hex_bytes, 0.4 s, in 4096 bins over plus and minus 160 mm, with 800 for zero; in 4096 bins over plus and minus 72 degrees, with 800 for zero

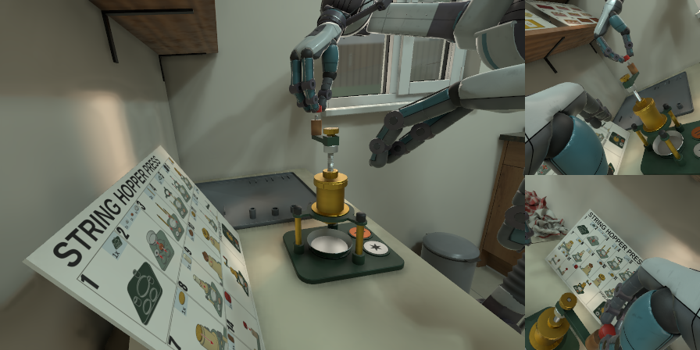R 116 13 550, -1 100 -1, -84 -1 -54, 11, tips 21 37 153, 34 71 155, 9 65 155. L 198 109 251, -27 90 35, 54 45 -71, 119, tips 21 14 152, 30 -130 154, 6 -130 154. Base. Camera 344, -2 30 95, 100 7 0

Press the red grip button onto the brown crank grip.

8007FF869800800800FFF800800800800800800800800800800800800800800800000800800800800800800800800800800800800
